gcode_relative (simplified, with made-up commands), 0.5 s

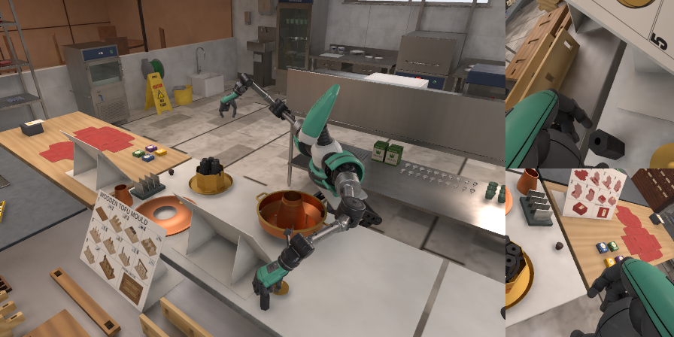R 541 -350 338, 1 0 -100, 98 -17 1, 28, tips 15 17 124, 15 77 125, 7 43 74, -10 40 66, -21 39 60. L 562 669 79, 0 1 -100, -100 4 0, 31, tips 15 -15 124, 15 -78 125, 6 -44 74, -10 -40 66, -21 -39 60. Base. Camera 764 1428 981, -18 -86 -48, -98 20 0

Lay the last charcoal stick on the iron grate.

T1 G91 G1 X0.0 Y0.0 Z0.0 A0.0 B0.0 C0.0 S28.8
T2 G91 G1 X4.6 Y-1.1 Z-18.5 A0.1 B-0.2 C-0.2 S30.7
